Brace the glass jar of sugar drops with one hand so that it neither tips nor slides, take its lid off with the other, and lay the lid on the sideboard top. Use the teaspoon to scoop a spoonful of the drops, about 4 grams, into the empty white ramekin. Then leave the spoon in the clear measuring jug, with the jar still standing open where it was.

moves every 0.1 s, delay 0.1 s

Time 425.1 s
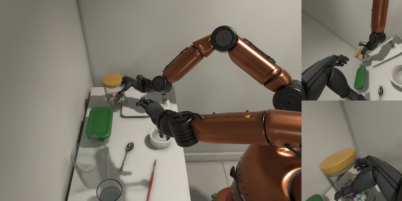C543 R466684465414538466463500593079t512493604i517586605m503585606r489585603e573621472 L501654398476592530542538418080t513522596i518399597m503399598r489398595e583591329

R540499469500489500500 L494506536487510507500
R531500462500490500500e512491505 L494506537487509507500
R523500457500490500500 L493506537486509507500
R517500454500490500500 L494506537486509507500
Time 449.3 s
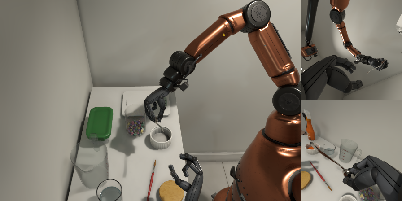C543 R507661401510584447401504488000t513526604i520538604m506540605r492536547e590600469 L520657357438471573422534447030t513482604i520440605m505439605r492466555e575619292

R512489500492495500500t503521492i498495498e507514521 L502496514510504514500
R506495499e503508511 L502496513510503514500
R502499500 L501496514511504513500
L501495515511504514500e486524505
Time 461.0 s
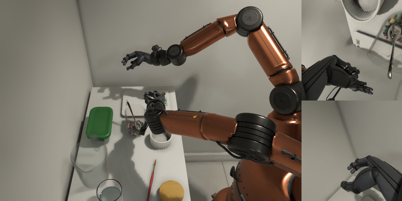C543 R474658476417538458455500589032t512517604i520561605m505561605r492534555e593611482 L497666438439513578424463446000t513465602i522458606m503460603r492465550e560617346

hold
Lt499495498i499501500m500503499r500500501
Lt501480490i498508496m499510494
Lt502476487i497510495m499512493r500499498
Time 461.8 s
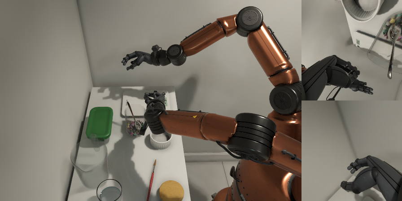C543 R474658476417538458455500589032t512517604i520561605m505561605r492534555e593611482 L497666438439513578424463446000t513462600i522459605m503460603r492464548e560617346

Lm500498501r500500499
Lr500501501
Lt500488495i498507497m500506497r500501503
Lt499505502i500501500m501498501r500502508
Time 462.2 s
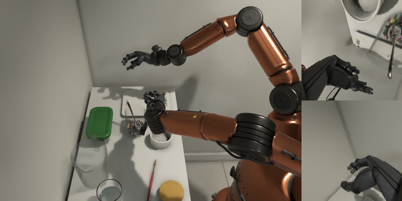C543 R474658476417538458455500589032t512517604i520561605m505561605r492534555e593611482 L497666438439513578424463446000t512464601i521458605m502459604r492465549e560617346

Lm501498501
Lt499507503i499499501
Lm501499501
Lt500500501
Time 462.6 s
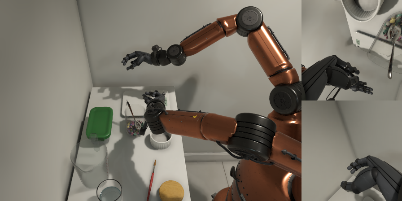C543 R474658476417538458455500589032t512517604i520561605m505561605r492534555e593611482 L497666438439513578424463446000t511470603i521458605m503457605r492466556e560617346

Lt501499500m501500500
Lt501498501m501499500
Lt501499500i500501500m501500500
Lt502485494i497508497m500507496r500500498
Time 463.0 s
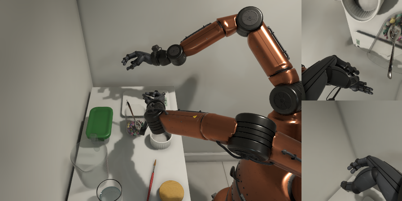C543 R474658476417538458455500589032t512517604i520561605m505561605r492534555e593611482 L497666438439513578424463446000t512468604i520458605m505457605r492466556e560617346

Lt505471484i495515492m499515491
Lt506466478i494518489m498518488r500500497
Lt504475485i496514493m499513492
Lt503485491i497508496m499508495r500500498
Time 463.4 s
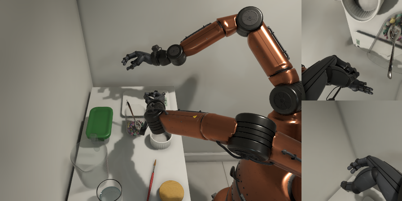C543 R474658476417538458455500589032t512517604i520561605m505561605r492534555e593611482 L497666438439513578424463446000t512461601i519462604m505461603r492466553e560617346

Lt501493496i499503499m499504498r500500498
Lt500500499i500499500m499501500r500500498
Lt499504501i500496501m499498501r500500498
Lr500500498
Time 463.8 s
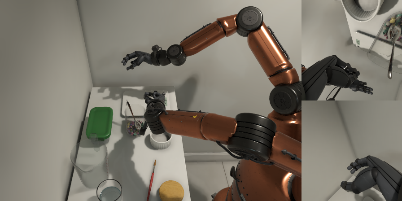C543 R474658476417538458455500589032t512517604i520561605m505561605r492534555e593611482 L497666438439513578424463446000t512464602i520461604m504460604r492466550e560617346

Lm500499501r500499499
Lt500501500
Lr500499501
hold
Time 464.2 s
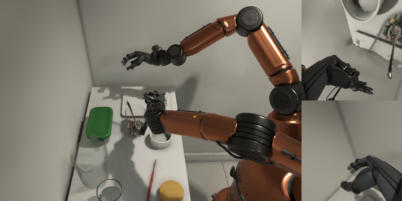C543 R474658476417538458455500589032t512517604i520561605m505561605r492534555e593611482 L497666438439513578424463446000t511466602i520461604m504458605r492465550e560617346

Lm500501500r500500501
hold
hold
Li501498501m500501499
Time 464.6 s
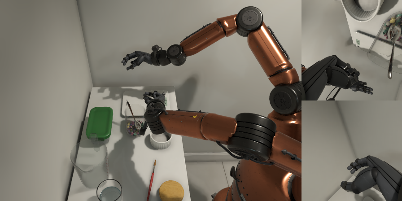C543 R474658476417538458455500589032t512517604i520561605m505561605r492534555e593611482 L497666438439513578424463446000t511466602i520461604m504459605r492465550e560617346

hold
hold
Lt500499500
Lm501501500
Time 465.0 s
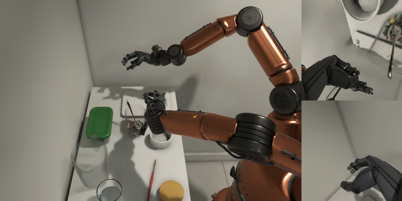C543 R474658476417538458455500589032t512517604i520561605m505561605r492534555e593611482 L497666438439513578424463446000t512466602i521459605m504459605r492465550e560617346

Li499500500
hold
Li499501500
Lt500499500
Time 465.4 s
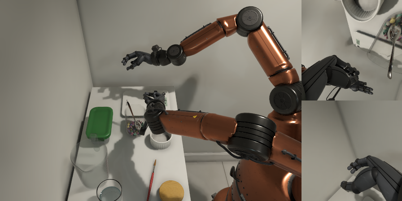C543 R474658476417538458455500589032t512517604i520561605m505561605r492534555e593611482 L497666438439513578424463446000t512466602i520459605m505459605r492465550e560617346

hold
Li500501500
hold
Lt499498500
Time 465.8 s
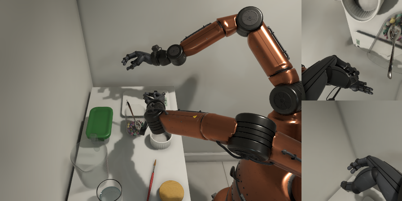C543 R474658476417538458455500589032t512517604i520561605m505561605r492534555e593611482 L497666438439513578424463446000t512466603i520460605m505459605r492465550e560617346

hold
hold
hold
hold
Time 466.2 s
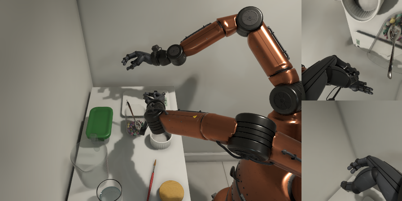C543 R474658476417538458455500589032t512517604i520561605m505561605r492534555e593611482 L497666438439513578424463446000t512466603i520460605m505459605r492465550e560617346

hold
hold
hold
hold
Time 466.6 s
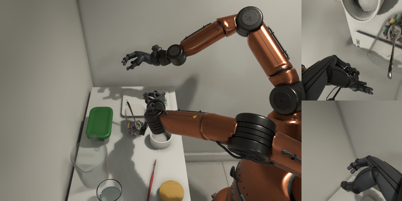C543 R474658476417538458455500589032t512517604i520561605m505561605r492534555e593611482 L497666438439513578424463446000t512466603i520460605m505459605r492465550e560617346

hold
hold
hold
R501501495499497497500t500502500i500497500m500498500 L506500491501500498500
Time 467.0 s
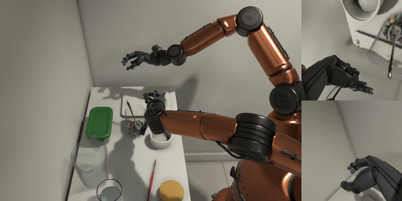C543 R474658476417538458455500589032t512517604i520561605m505561605r492534555e593611482 L497666438439513578424463446000t512466603i520460605m505459605r492465550e560617346

R501503489499494492500t500503500i500498500m500499500 L512501482501500496500t500501500i500498501m500499500r500500501e502493480
R501505484499492488500t501510498i499495499m500496499r500500499 L515501477501500496500t499508501i501490502m500490501r500501503
R501506482498490487500t500502500i500498500m500499500r500500501 L515501478501500496500t499515501i501483501m500484500r500501504
R502506483498491487500t501509498i500494499m500495499r500500499 L512501483501500496500t500515501i500483500m500483500r500501504
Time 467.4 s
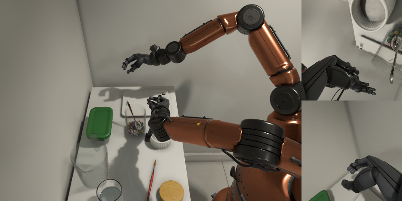C543 R475661470430549448445510583022t513523603i519557605m505559605r492534555e591605476 L502667429439515578422469445009t511472604i521452606m505450606r492466553e562613337

R502505485499492488500t500500501i500499500m500499500r500500501 L509501488500500497500i499488499
R501504485499491489500t500498501i500501500m500500501 L506500492500500498500
R501505484498491488500 L503500496
R501506483498491487500 Lt501500500i500499500
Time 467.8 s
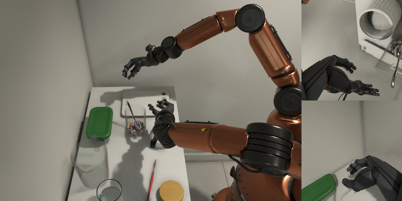C543 R476664462447558438437522575022t513523604i520557605m505558605r492534556e585598461 L505667425439517578421472445030t511482604i520440605m505440606r492466555e563612333

R501507482499490486500e484499477
R502509482499489484500
R502509482499489484500
R501509481499489485500
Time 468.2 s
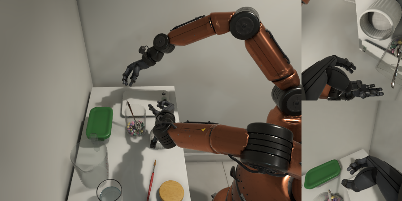C543 R477667454472566431433538564023t513522604i520557605m505558606r492534556e578599453 L505667425440517578421472445029t512482604i520440605m505439606r492466555e563612333

R499511481498489486500
R499512482498490487500
R499510487499493490500
R500507492500496494500
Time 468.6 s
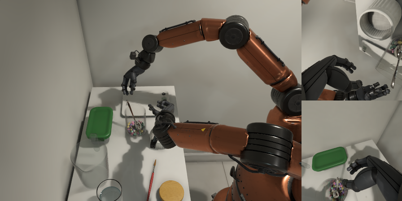C543 R477672446495568427433552553023t513522604i520557605m505558606r492534556e570606449 L505667425440517578421472445029t512482604i520440605m505439606r492466555e563612333

R500503496500498497500
R500501498
hold
hold
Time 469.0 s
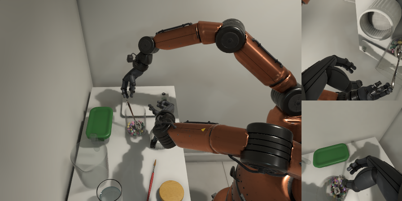C543 R478673445498568427434554552023t513522604i520557605m505558606r492534556e568607449 L505667425440517578421472445029t512482604i520440605m505439606r492466555e563612333

hold
hold
R500499501
hold
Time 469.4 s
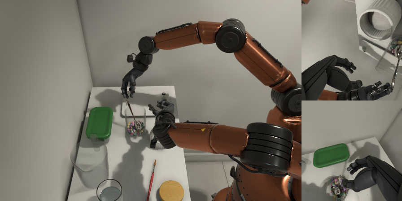C543 R477673445498568427434554552023t513522604i520557605m505558606r492534556e568607449 L505667425440517578421472445029t512482604i520440605m505439606r492466555e563612333

hold
hold
hold
hold
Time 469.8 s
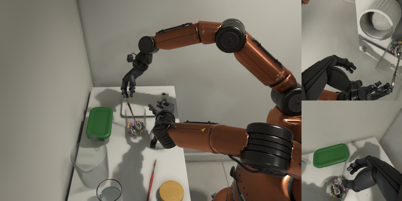C543 R477673445498568427434554552023t513522604i520557605m505558606r492534556e568607449 L505667425440517578421472445029t512482604i520440605m505439606r492466555e563612333

hold
R499501496503498497500
R498503491506497494500
R497505488506498493500
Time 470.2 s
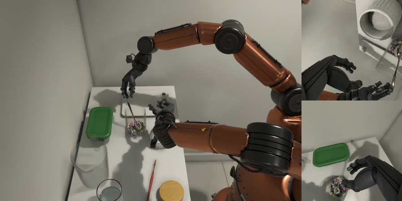C543 R477674444503571430435555553023t513522604i520557605m505558606r492534556e566609446 L505667425440517578421472445029t512482604i520440605m505439606r492466555e563612333

R498506489505498494500
R499507491503499496500
R500507492502499498500
R501504495
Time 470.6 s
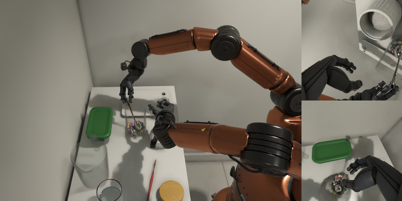C543 R477677440509574434438556555023t513522604i520557605m505558606r492534556e563611442 L505667425440517578421472445029t512482604i520440605m505439606r492466555e563612333

hold
hold
hold
hold
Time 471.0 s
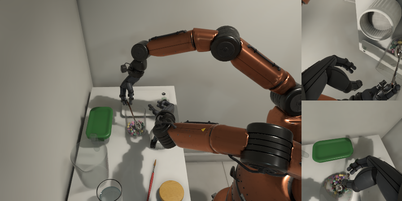C543 R477677439509575434437556555023t513522604i520557605m505558606r492534556e563611442 L505667425440517578421472445029t512482604i520440605m505439606r492466555e563612333

hold
hold
hold
Rt500505500i500496500m500494500
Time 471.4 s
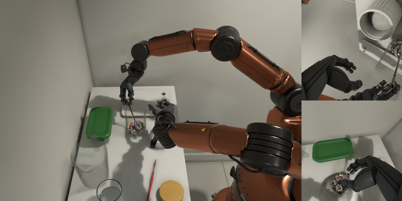C543 R477677439509575434437556555023t513522604i520557605m505558606r492534556e563611442 L505667425440517578421472445029t512482604i520440605m505439606r492466555e563612333

hold
Rt500505500i500496500m500494500
Rt500504500i500496500m500494499
Rt500504500i500496500m500494500
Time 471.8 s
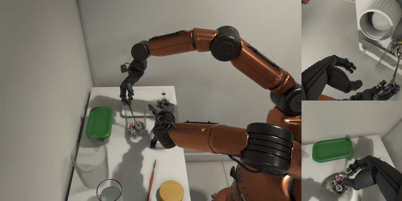C543 R477677439509575434437556555012t513527605i520553605m505551605r492534556e563611442 L505667425440517578421472445029t512482604i520440605m505439606r492466555e563612333

Rt499504500i500496500m500495500
Rt499505500i500495500m500495500
Rt500505500i500495500m500494500
Rt500505500i500495500
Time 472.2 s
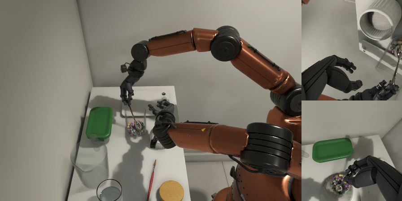C543 R477677439509575434437556555001t512532605i520547605m505544606r492534556e563611442 L505667425440517578421472445029t512482604i520440605m505439606r492466555e563612333

Rt500505500i500495500
Rt501506498i499498499m500497498r500500499
Rt501513494i498495497m500494496r500500498
Rt502519491i498492496m499490494r500500497
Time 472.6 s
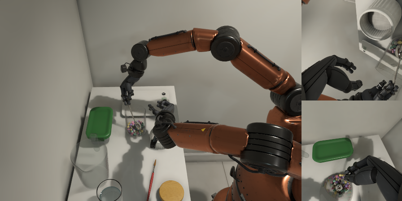C543 R477677439509575434437556555000t513535605i520545605m505543606r492534555e563611442 L505667425440517578421472445029t512482604i520440605m505439606r492466555e563612333

Rt503520491i498491496m499489494
Ri498491496m499488493r500500498
Ri498490495m501493495r500500498
Rt503515493i498489495m501494496r500500498
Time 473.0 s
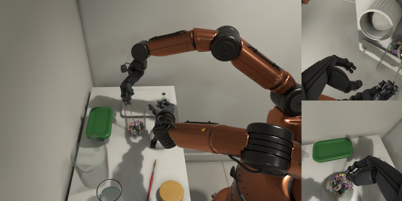C543 R477677439509575434437556555000t512539603i520545605m503538603r492534552e563611442 L505667425440517578421472445029t512482604i520440605m505439606r492466555e563612333

Rr500500498
Ri496489495r500500498
Rt502513494r500500498
Rt501507497i497491497m500497499r500501498
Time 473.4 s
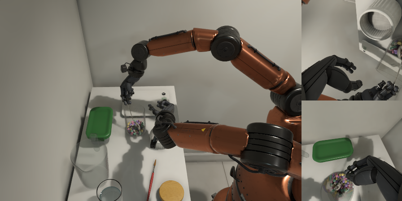C543 R477677439509575434437556555000t513539603i520546605m504538603r492534550e563611442 L505667425440517578421472445029t512482604i520440605m505439606r492466555e563612333

Rt501505498i498492497m500498499r500501498
hold
Rr500501499
hold
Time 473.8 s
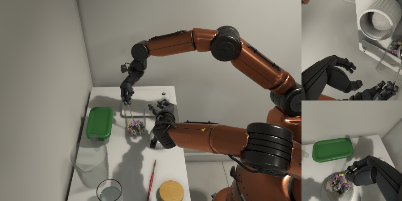C543 R477677439509575434437556555000t513538603i521545605m505537603r492535548e563611442 L505667425440517578421472445029t512482604i520440605m505439606r492466555e563612333

hold
hold
hold
hold
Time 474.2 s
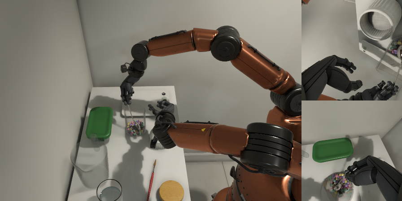C543 R477677439509575434437556555000t513538603i521545605m505537603r492536547e563611442 L505667425440517578421472445029t512482604i520440605m505439606r492466555e563612333

hold
hold
hold
hold
